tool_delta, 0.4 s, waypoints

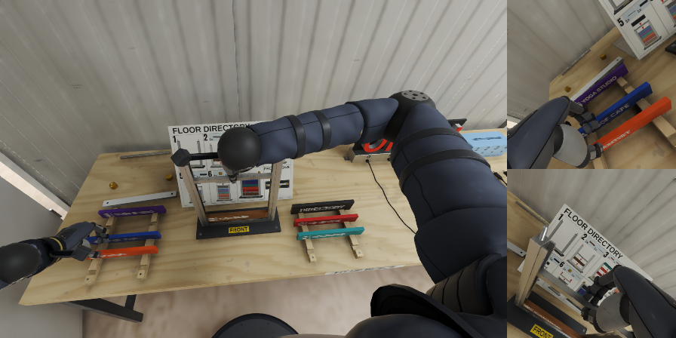R -54 433 353, -1 100 1, -14 -1 99, 6, tips 15 36 124, 23 57 125, 6 56 125, -9 35 64, -21 40 52. L -446 611 233, 0 100 0, 9 0 -100, 22, tips 15 -28 125, 24 -65 125, 6 -66 125, -10 -40 66, -21 -39 59. Base. Head -17 49. Camera 698, 0 76 66, 100 0 0

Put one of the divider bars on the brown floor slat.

R499499628500500500494t502524490i498489496m500488494r500500500l500500500 L500500500500500500501t500500500i500500500m500500500r500500500l501500500 B500500500
